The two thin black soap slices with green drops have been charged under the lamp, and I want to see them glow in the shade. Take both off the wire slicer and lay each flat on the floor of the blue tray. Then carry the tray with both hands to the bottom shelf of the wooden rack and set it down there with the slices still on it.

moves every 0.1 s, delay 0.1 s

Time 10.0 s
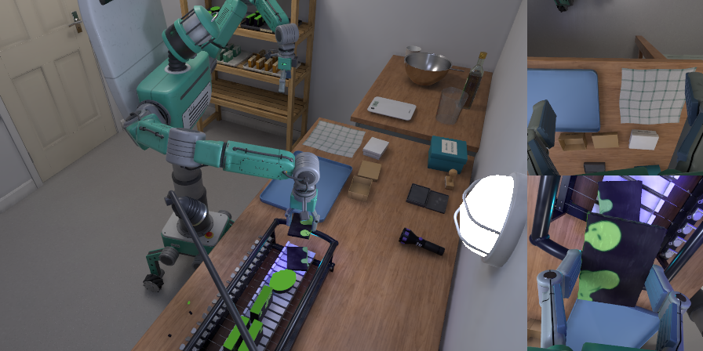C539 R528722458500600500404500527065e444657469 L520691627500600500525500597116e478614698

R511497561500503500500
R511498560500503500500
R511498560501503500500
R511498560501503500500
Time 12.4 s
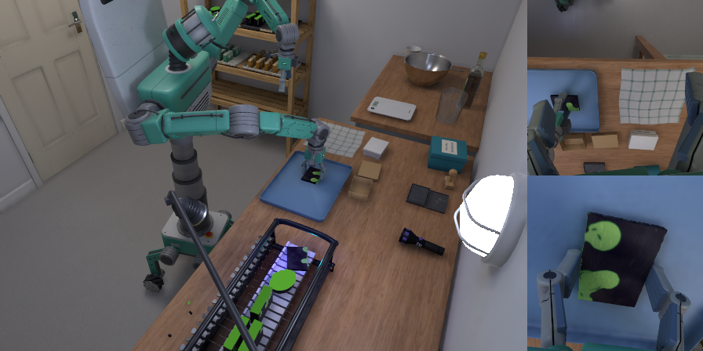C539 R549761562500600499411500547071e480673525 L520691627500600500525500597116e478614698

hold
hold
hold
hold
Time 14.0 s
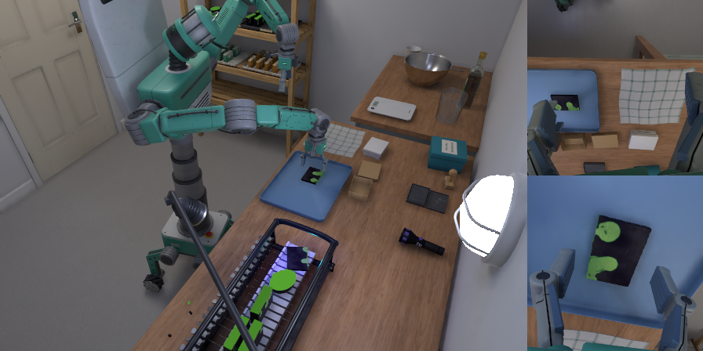C539 R548745558500600500409500541077e477663519 L520691628500600500525500597116e478614698

R488473448500494500500e483487461
R487480442500494500500e482492460
R486482441500494501500
R485482441500495501500
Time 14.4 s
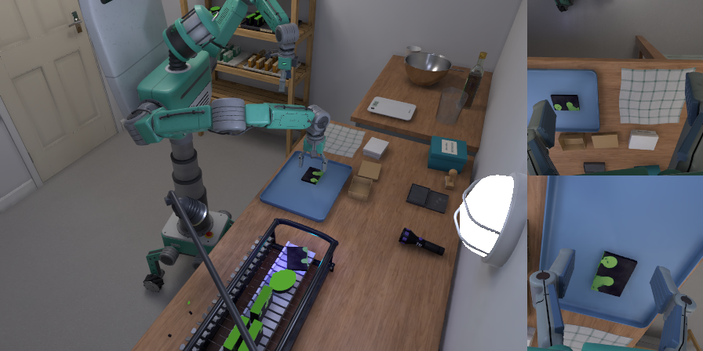C539 R544733537501600500406501533077e469655502 L520691627500600500525500597116e478614698

R486482442500495500500
R486486442500494500500
R486490441500494500500e480504470
R486494440500495501500e481509471
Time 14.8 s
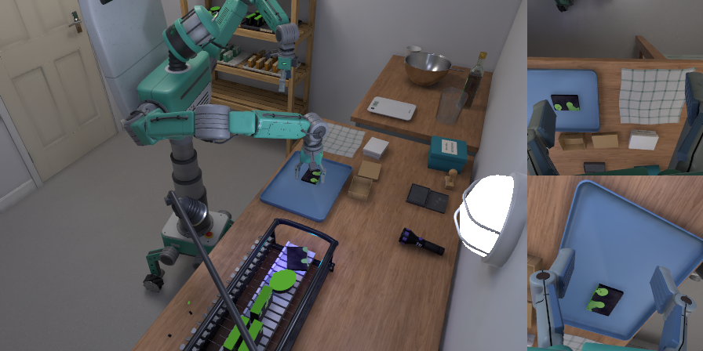C539 R538726509501600501403501524077e456651483 L520691627500600500525500597116e478614698

R486497440500495501500e483510475
R486498440499494500500e484510478
R486498441499494500497e485510481
R486498441500494500497e487511483
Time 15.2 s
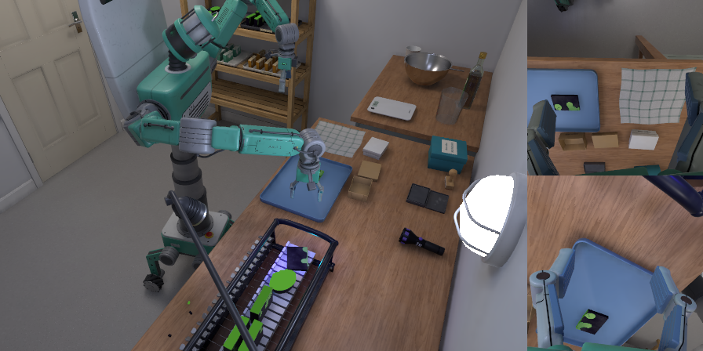C539 R532725483500600501401500515077e447655472 L520691627500600500525500597116e478614698

R486500442500495500500e489513485
R487505445499495500500
R488511451499495500500
R491519463
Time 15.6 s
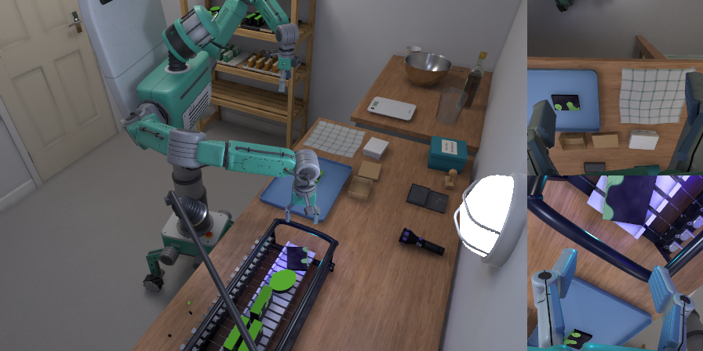C539 R527726460500600501400500509074e443659467 L520691627500600500525500597116e478614698

R493525475
R496521486
R498513493
R498505498
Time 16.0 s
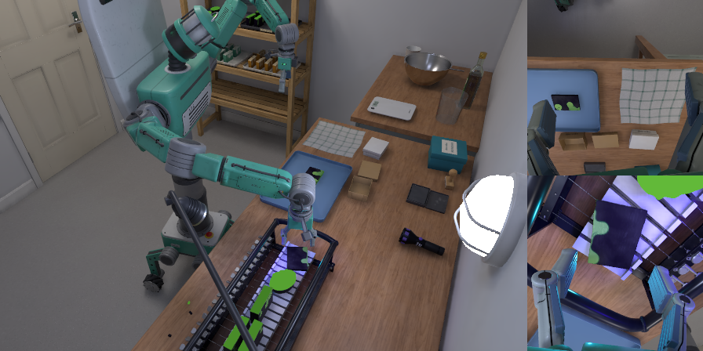C539 R525736447500600501400500506074e442665465 L520691627500600500525500597116e478614698

hold
hold
hold
hold
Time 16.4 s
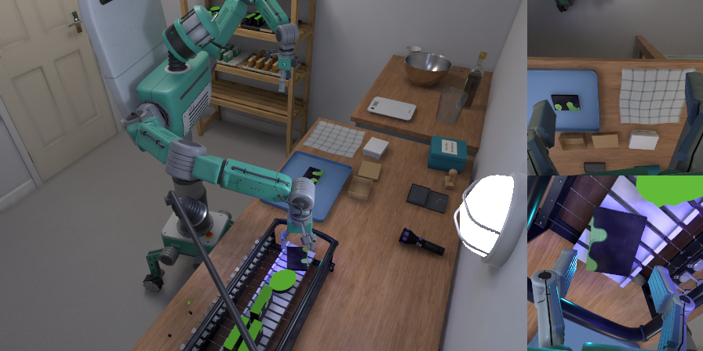C539 R524738446500600501400500506074e443666465 L520691627500600500525500597116e478614698

hold
R500497503
R500497504
hold
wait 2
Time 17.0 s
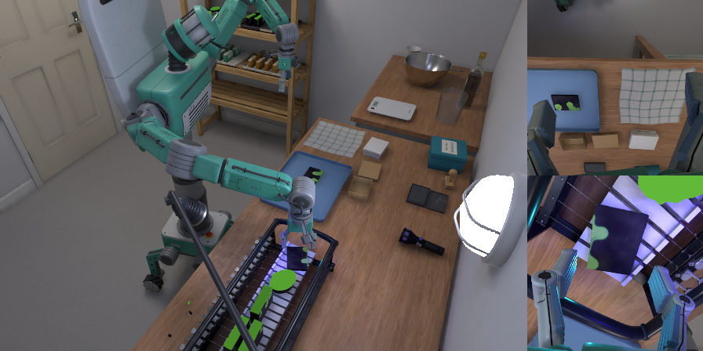C539 R525737447500600501400500506074e443665465 L520691627500600500525500597116e478614698

R499504500
R499510499500499500500
R500519498
R500524498499498500500
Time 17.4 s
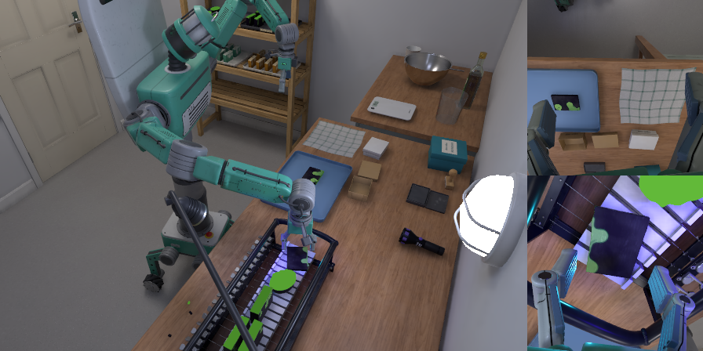C539 R525740447500600501400500506074e443667465 L520691627500600500525500597116e478614698

R500522499e507516502
R499515500e505514501
R499511501
R499508501
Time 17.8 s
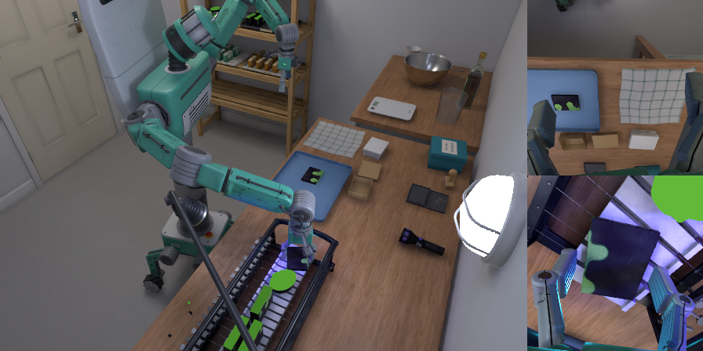C539 R525750445500600500400500504074e445673465 L520691627500600500525500597116e478614698

R499504502
hold
hold
R499498501500500500483
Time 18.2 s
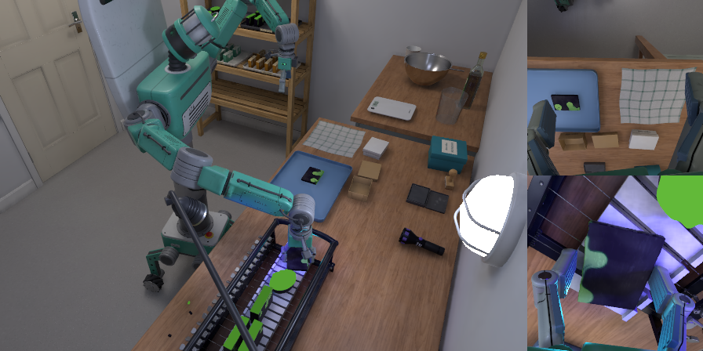C539 R525753445500600500400500504074e446673465 L520691627500600500525500597116e478614698

R499498501
hold
hold
hold
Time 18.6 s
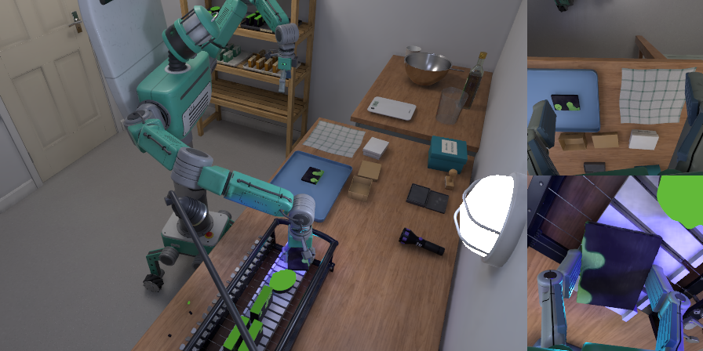C539 R525753445500600500400500504064e446674465 L520691627500600500525500597116e478614698

hold
R499491501
R499483501
R498471502
R498461502
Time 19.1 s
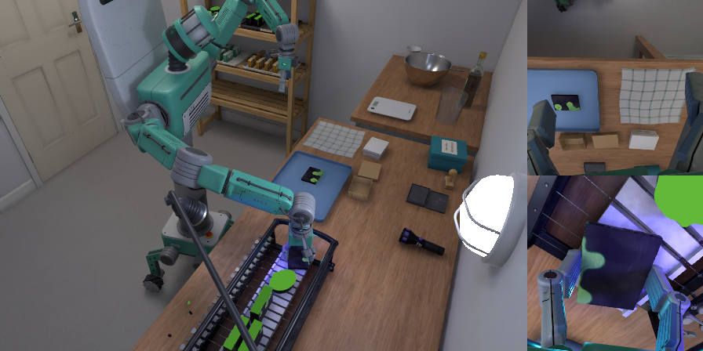C539 R525749445500600500400500504064e445670465 L520691627500600500525500597116e478614698

R498454502
R499456502e499487504
R499466502
R499479501
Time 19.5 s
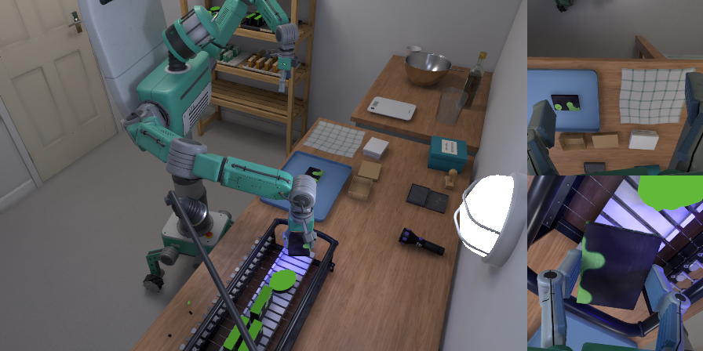C539 R525733446500600500400500504064e443664465 L520691627500600500525500597116e478614698

R499489501
hold
hold
hold
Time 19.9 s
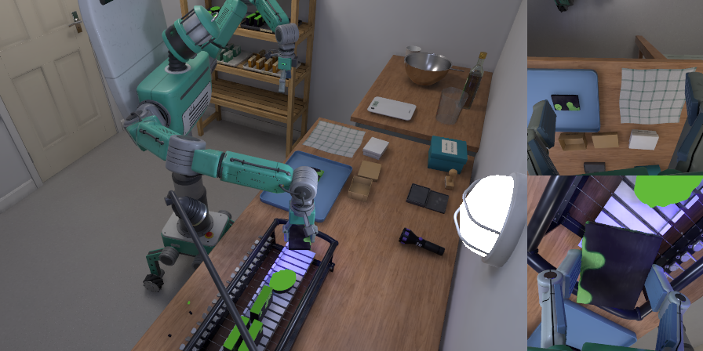C539 R525727445500600500400500504064e443662466 L520691627500600500525500597116e478614698

R499498502
R499498503
R499496508500501500500
R500493515500502499500
R502490528500504499500
R503488540500506500500
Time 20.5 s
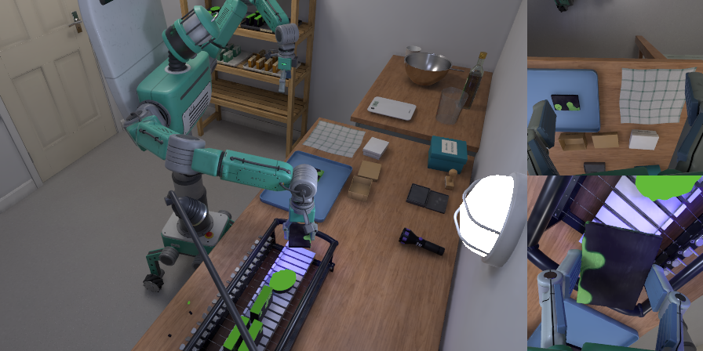C539 R526726449500600500400500506064e442660466 L520691627500600500525500597116e478614698

R505490553500507501500e507491509
R506494560500507500500
R506498563500508500500
R506498563500508500500
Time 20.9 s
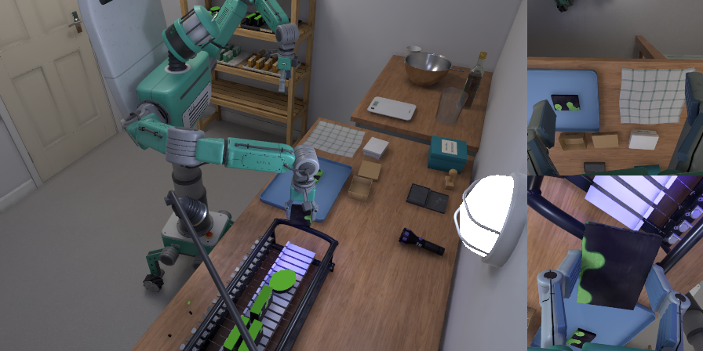C539 R528724469500600500401500515064e443656469 L520691627500600500525500597116e478614698

R506500563501508500500
R506505563501509500500e520497521
R506513560500509500500e523502522
R506521558500508500500
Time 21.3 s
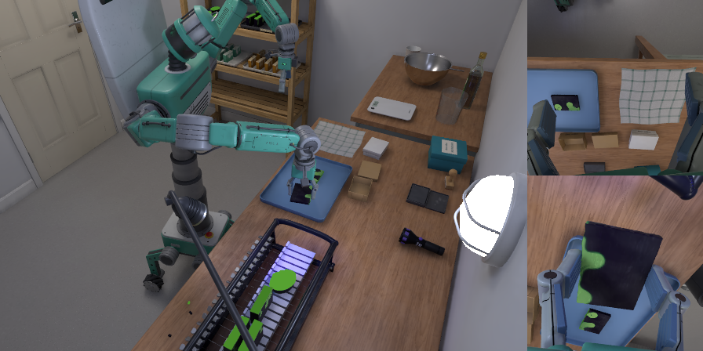C539 R531726499500600500404500529064e452651479 L520691627500600500525500597116e478614698

R505528554501508500500
R504533551501509500500
R504535549500508499500e526516527
R504535545500507499500e525520526
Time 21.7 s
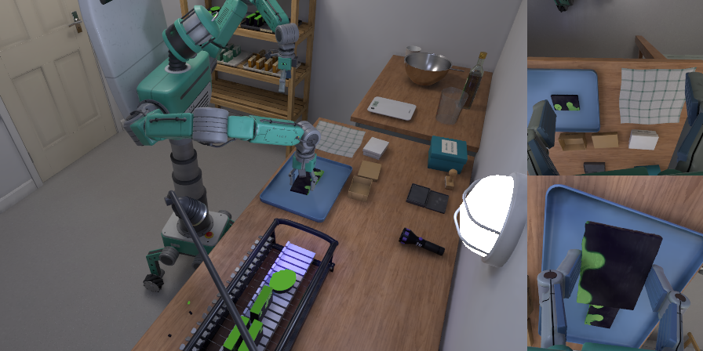C539 R534739522500600500409500541064e463654491 L520691627500600500525500597116e478614698

R503535532501505499500
R501533517501503499500
R499527506
R499520501
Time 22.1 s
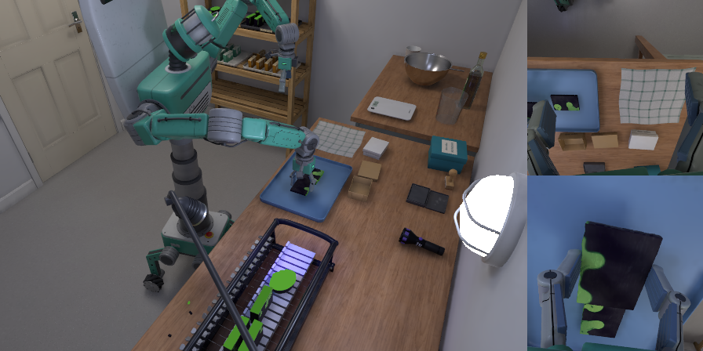C539 R535755534500600500412500547064e469661497 L520691627500600500525500597116e478614698

R499513499500500500500
R499509499500500500513
hold
R498500500
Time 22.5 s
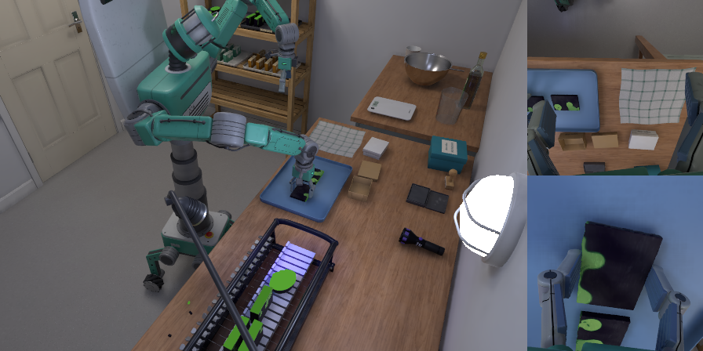C539 R535761534500600500412500547064e470664498 L520691627500600500525500597116e478614698

hold
hold
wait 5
R499499498
hold
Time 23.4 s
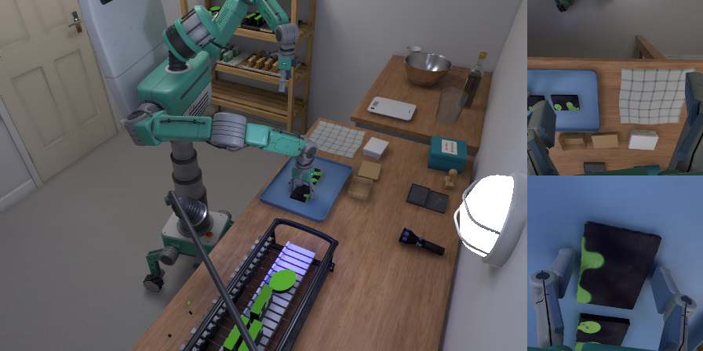C539 R535761534500600500412500547078e470664498 L520691627500600500525500597116e478614698

hold
hold
R498496500 L502502497501507501500
R498493500 L505507494503517502500
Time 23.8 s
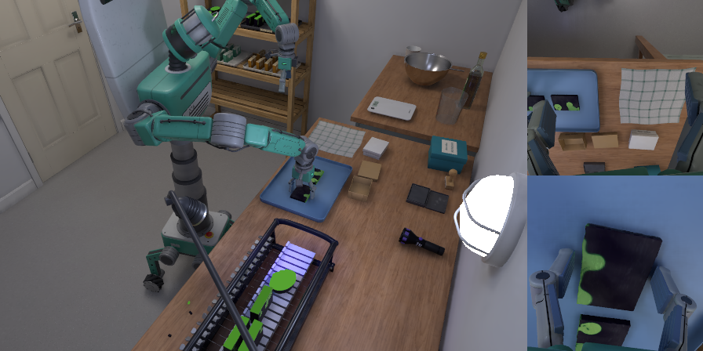C539 R535761533500600500412500547078e470664497 L520691627500600500526500597116e479614697

R499488499 L510514489506528503500
R498485498 L513518486508536503500
R497483496498498499500e497494497 L515520484509540504500e531522470
R495484494496495499494 L515520484509542504500e529524470
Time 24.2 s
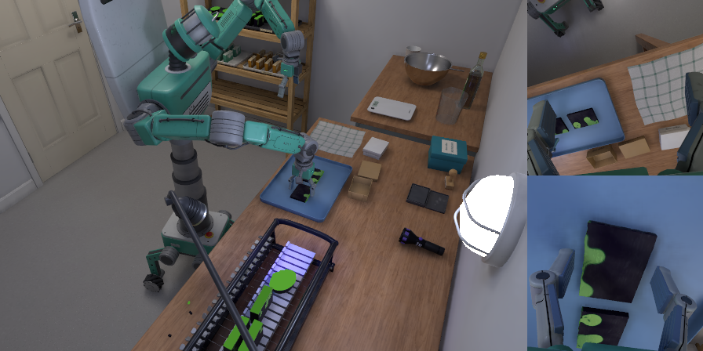C539 R535756533500600500412500547078e468660496 L526698622497599511566494575116e490621687

R493487493492487498500 L515521485509542504500e525523470
R492490492488481497490 L515521485508542504500e521522470
R491492490486478496500 L515520485508541504500e518522471
R490494489485477496485 L515520485508541503500e515522473
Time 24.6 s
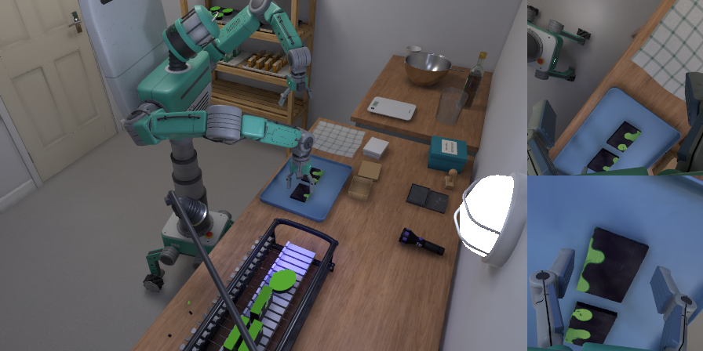C539 R532752529506599487404509526076e466654497 L533707616501597524597494522116e499630675

R489494488485477496500 L515521485508542503500e513521474
R489494488485477496496 L515521485508542501485e511519477
R490495488486477495500 L516521485508541495500e507513481
R489495488486478495495 L517522484506540489470e503508486
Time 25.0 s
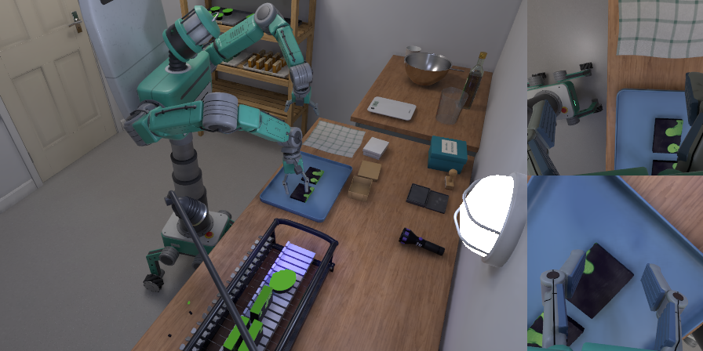C539 R528750524520593470402517489059e463646500 L540717609516594532592498460116e503637666

R489494488485478496500 L517523484505540486500e502506490
R490494488485477496495 L517523484504541486461e502505494
R490495488485477496500 L517523484504541486500e503506497
R490495488485478496496 L516523484504541486486e505508499
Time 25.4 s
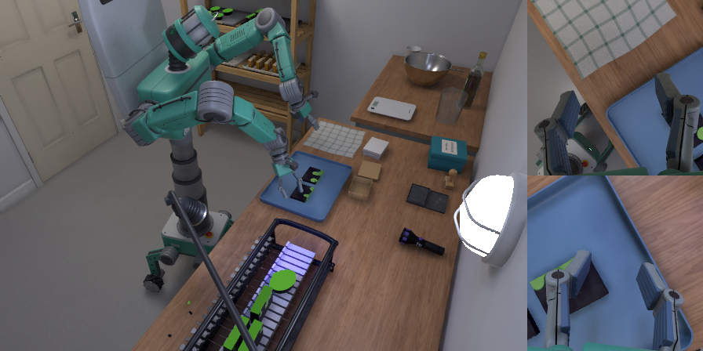C539 R525748519536585461411518457048e461640501 L547726602545586522558490419072e503638663

R490495489485478496500 L516523484504541486500e507511501
R490495489486478496495 L516523484504541486484e509514504
R491495489486478496500 L515524484504540486500e511519508
R492495490487479496500 L514522485504538487493e513523512
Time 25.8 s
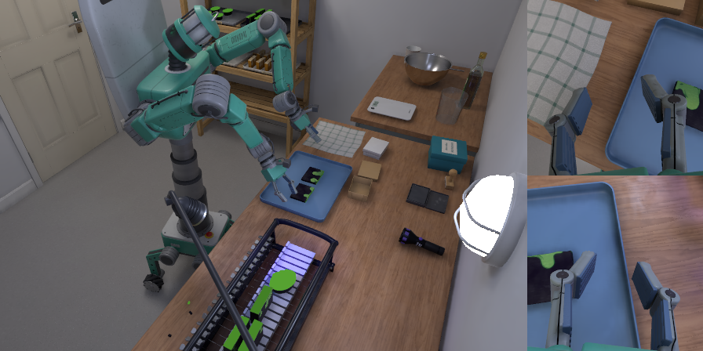C539 R520747513556572460435509425039e458636500 L556738594568573489492492401044e507644663

R493496494490484497500 L510517489503530490500
R495496497493490498500 L506510494501521493500
R497497498496495499500 L502505498500511497500
L500501501
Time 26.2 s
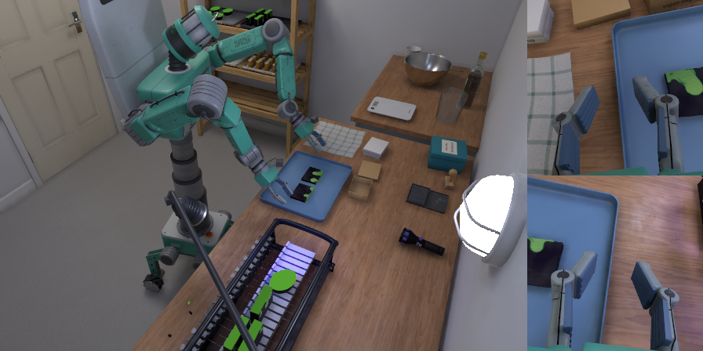C539 R518746511567565463452500412039e456636498 L560745589568565466456500410038e510650667

hold
hold
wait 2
R499498502 L499497501
L499496501
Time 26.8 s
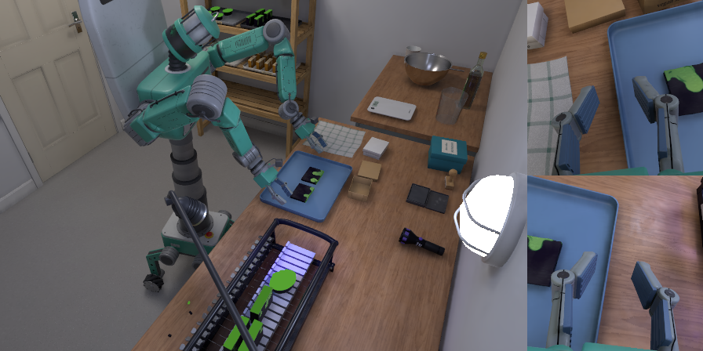C539 R518746510567564464453499412039e456636498 L560746589567564464453500412038e510651668

hold
hold
L499499501
R500499501
R501503500 L500503501
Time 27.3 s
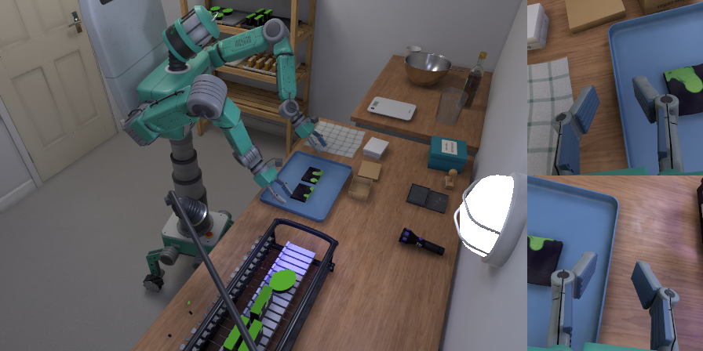C539 R518745511567564464453499412039e456636498 L560745589567564464453500412038e510650668

R502508500 L501509501
R504516499500500499500 L503517501
R505521499 L505522500
R504520500 L503521500
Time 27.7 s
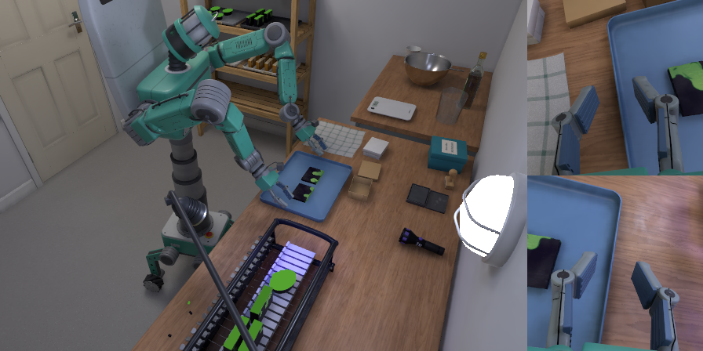C539 R519751510568564464453500412039e459640498 L561751589567564464453500412038e511654667

R502516500 L501517501
R499512501501499500500 L499512501500499499500
R499509501 L499509501
R499505500500500500500 L499505501
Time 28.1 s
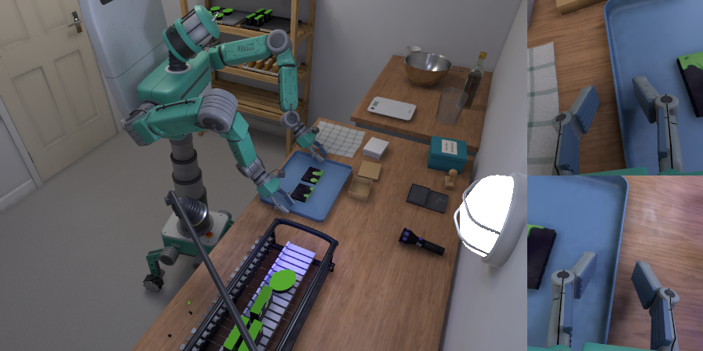C539 R521759510568564465454501411039e463648498 L562759589568564465454500411038e514662665

hold
hold
R498498501500500500461 L499498501500501500462
hold
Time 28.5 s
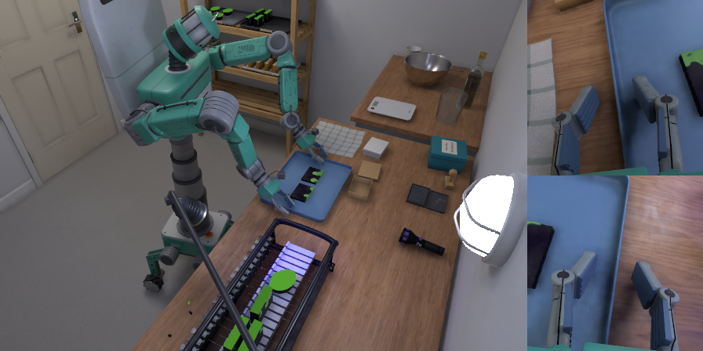C539 R521759510568564464453500412039e464648498 L562759589568564465454500411038e514662665

L499498501500500500500
hold
L499498500
hold
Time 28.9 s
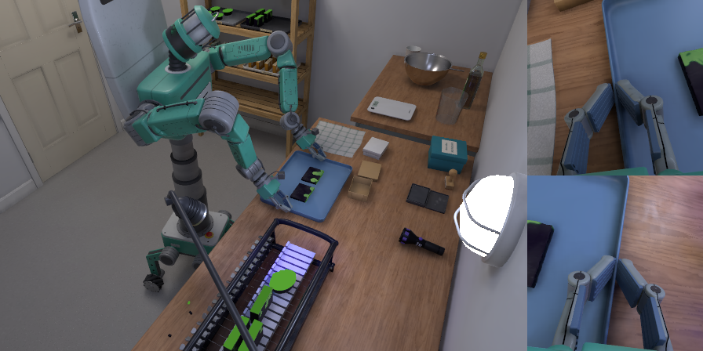C539 R520759510568564465453500411004e464648498 L562759589568564464453500412003e514662666

hold
hold
R499493500 L499494501
R499487500 L499488501
R499478501 L499478501e497488504
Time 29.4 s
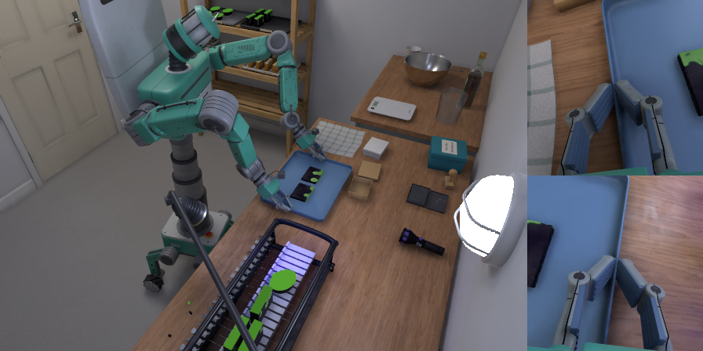C539 R521757510568564465454500411004e463646498 L562758589568564464453500412004e513660666

R498470501 L498470502
R498461502e482473500 L496461504500499500500
R497456504500499499500 L492456507500498500500
R490457510500497499500 L482457515500497500500
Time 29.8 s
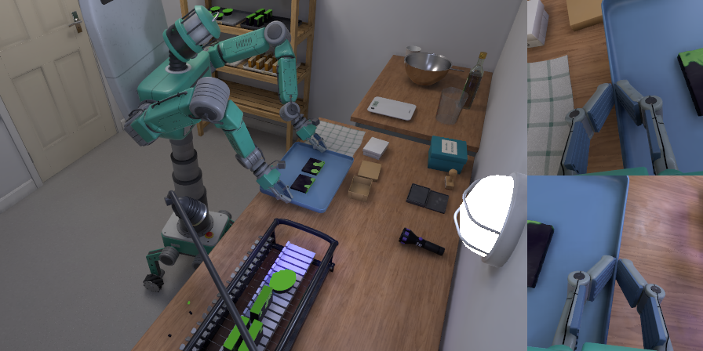C539 R520743511568564465454500411004e455634498 L561743590568564465455500411004e509648669

R484460518500496499500 L472461524500496500500
R481462523500495499500 L467462529500495500500
R481462523500495500500 L467462530500495500500e480469524
R481462523500495500500 L467463529500495500500e478471525
